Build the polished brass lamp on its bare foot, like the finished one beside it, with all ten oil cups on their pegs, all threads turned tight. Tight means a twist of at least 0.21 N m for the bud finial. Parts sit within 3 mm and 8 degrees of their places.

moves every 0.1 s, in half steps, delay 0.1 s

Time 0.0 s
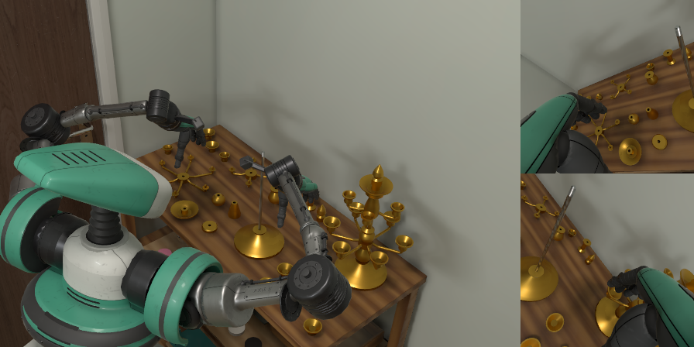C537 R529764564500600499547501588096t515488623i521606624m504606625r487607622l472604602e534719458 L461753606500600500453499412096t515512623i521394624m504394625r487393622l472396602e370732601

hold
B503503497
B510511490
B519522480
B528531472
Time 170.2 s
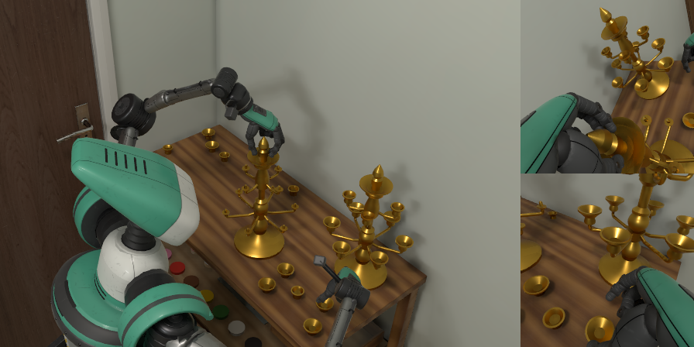C537 R554814541460587530558498582038t515511625i515583625m506544574r490540566l479539560e524778430 L510749606499600500401499487028t516475625i524431625m506431625r490461563l478460557e419743636

L500498498500394500500t499499500i500501500m500501500
L500500498500432500500t501492498i499502499m500502499r500499500l500500499
L500500500500482500500t502484495i499506498m499506497r500500497l500500497
L498500502502542502500t502483495i499507498m499507497e481514511
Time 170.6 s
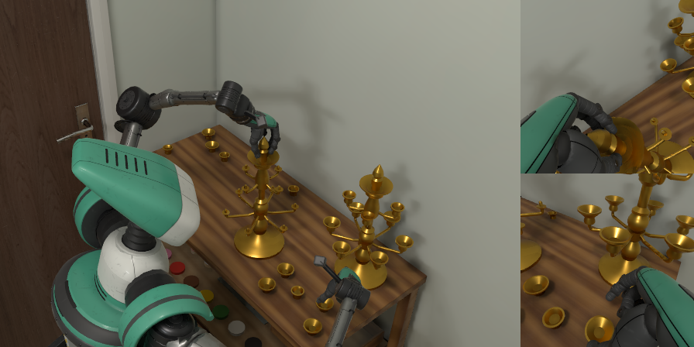C537 R555814541460587530558498582038t515511625i515583625m506544574r490540566l479539560e524778430 L510749605500600500425500434022t514472624i524435625m506434625r490460565l479461559e424735632

L500500502502588502500t502481494i499508498m500508497r500500497l501500497
L500498502500610500500t501480494m500508497r500500497
L502498502498616500500t501479493i498510497m500510497r500500497l501499498
L502498502500616500500t500480493m500509497r500500497l500500498e503536514
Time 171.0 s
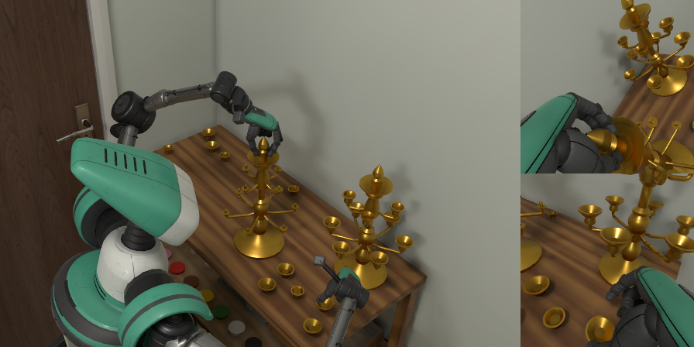C537 R554814541460587530558498582038t515511625i515583625m506544574r490540566l479539560e524778430 L509749605499600500401499487020t516470624i524435625m506435624r490460561l479460555e420741635

L504500500500616498500t500481494i499509497r500500497l500500498
L504500500498616498500t499482494m500507497l500500498e542512499
L504498500498618500500t499487496i499506498m500505498
L504498498500618500500t500495499i499502500m500502500r500500501l500500501
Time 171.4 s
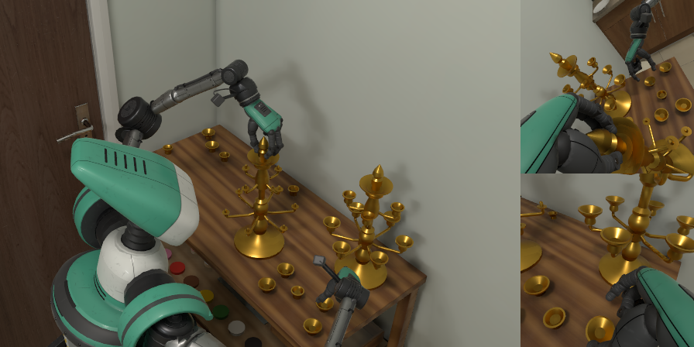C537 R554814541460587530558498582038t515511625i515583625m506544574r490540566l479539560e524778430 L509749606499600501422499563020t516471624i524436625m506435625r491460558l479460553e423746637

L504500498498610500500t500501500i499499500m500499500
L504500498498572500500i500499500
L502500498498530500500t499501500i500498500m500497500e525492490
Lt499501499i500498500
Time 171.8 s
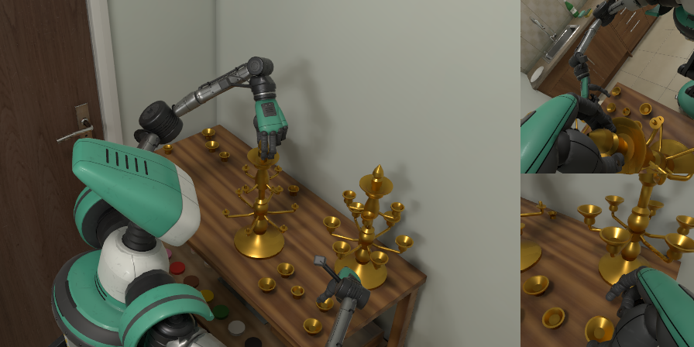C537 R555814541460587530558498582038t515511625i515583625m506544574r490540566l479539560e524778430 L510750606500600501472499596024t517474625i523434625m506434625r491460559l479460554e438747634

Li500498500
Li500499500
L500498500500504500500t499499500i500501500
L500498500500498500500i500501500
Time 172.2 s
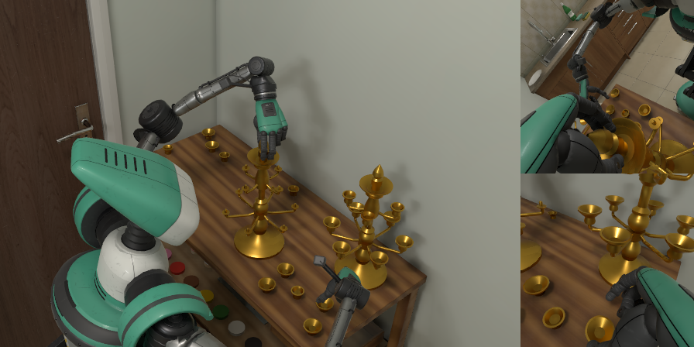C537 R554814541460587530558498582038t515511625i515583625m506544574r490540566l479539560e524778430 L510750605500600500473500596028t516475624i523432625m506432625r491460559l479460554e438746633

L498498500500458500500
L498498500500414500500t500499500
L496498500500390498500e414500521
L496498500500384498500t501499500
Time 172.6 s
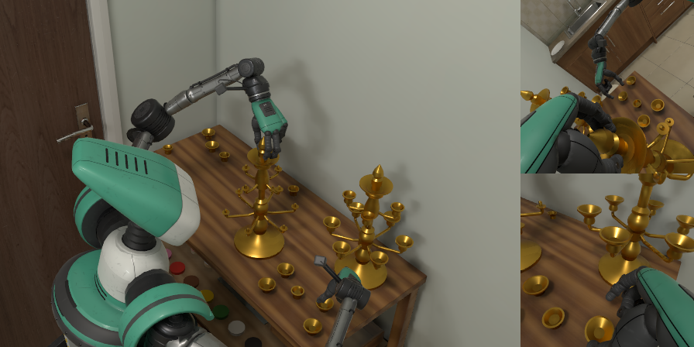C537 R555814541460587530558498582038t515511625i515583625m506544574r490540566l479539560e524778430 L510749606499600501439499580027t515475624i523433625m506432625r491460559l479460554e432747635

L498498498498382498500
L500498498498384498500t500501500r500500501l500500501e456478496
L500500498500384500500i500499500r500500502
L498500498500384500500t499501500i500501500m500502500r499500506l500501505
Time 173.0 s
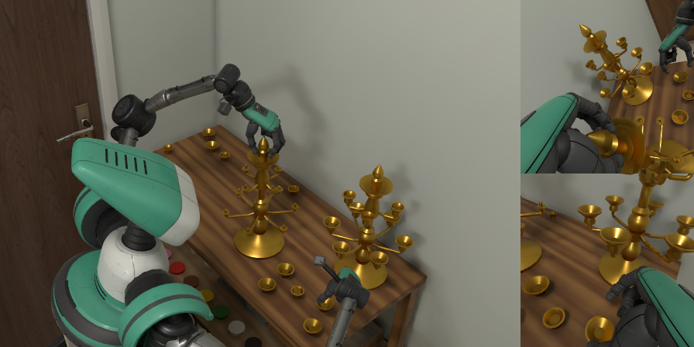C537 R554814541460587530558498582038t515511625i515583625m506544574r490540566l479539560e524778430 L510749606500600500400500509027t516475624i523433625m506432625r491460560l478460554e419745637

L498500498500384500500i500503500m500504500
L500498500500390500500m500504500e534448471
L500498498500430500500i500499500m500499500
Lt501491498i500502499m500503498r500499500l501500500
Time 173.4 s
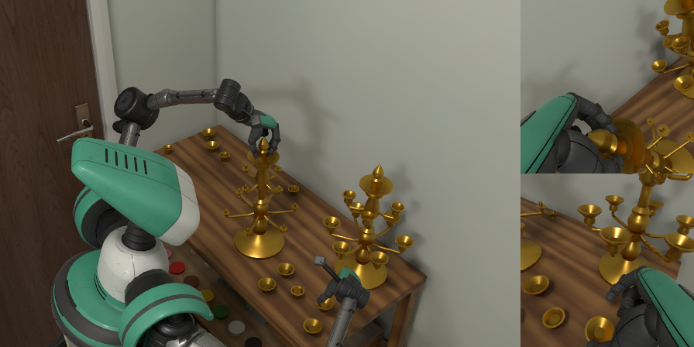C537 R555814541460587530558498582038t515511625i515583625m506544574r490540566l479539560e524778430 L510749606500600500422500437025t515475624i523435625m506435625r490460565l478461559e422736633

Lt502479494i499508497m499509496r500499498l501499498
L498500502500508500500t503469488i498515495m499516493r500500497
L500498502500530500500t502476492i498511497m499512495r500500497l501500497
L500498502500554500500t502476491i498511497m500512495r500500497l501500498
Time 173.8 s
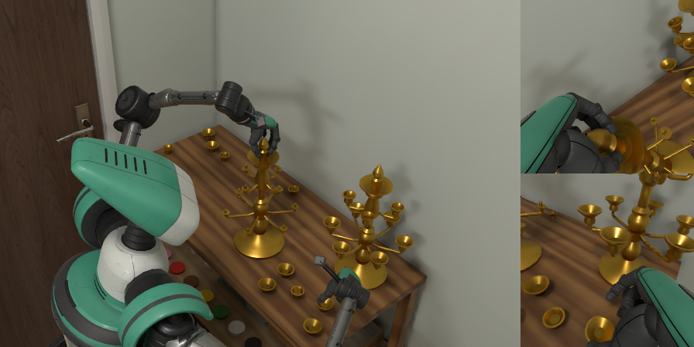C537 R554814541460587530558498582038t515511625i515583625m506544574r490540566l479539560e524778430 L510750605500600500423500437019t516470623i523436624m506436624r490460563l479460557e424734632

L500498502500568500500t501474490i499512496m500513495r500500497l500500498
L500498502500572500500t501471488i499514495m500514494r500500497l500500498e477530516
L500498502500572500500t501469487i498515495m500515494r500499497l500500498
L502498502500572498500m500515493r500499497l500499498
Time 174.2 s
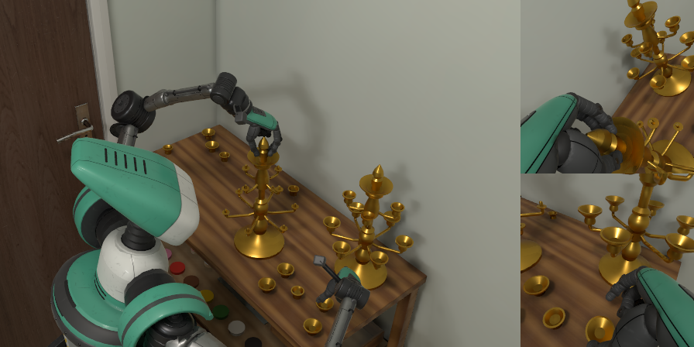C537 R554814541460587530558498582038t515511625i515583625m506544574r490540566l479539560e524778430 L509750605499600500402499478019t517470623i524436624m506436624r490460560l479460554e420740635

L502498502500572498500l500499498
L502498502500572500500r500499498l500499498
L502498500500572500500e516512503
L502498500500572500500
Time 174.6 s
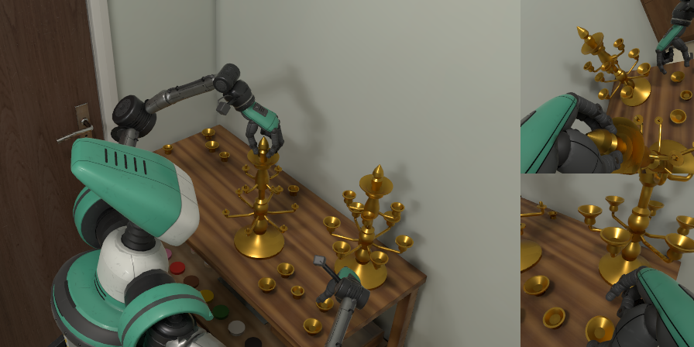C537 R554814541460587530558498582038t515511625i515583625m506544574r490540566l479539560e524778430 L509750605499600500404499528019t517470624i523436625m506436624r490459557l478459552e420745637

L504498500500572500500r500498499l500499499
L504500500500572500500
L504500500500572500500e543500491
L504500500500572500500
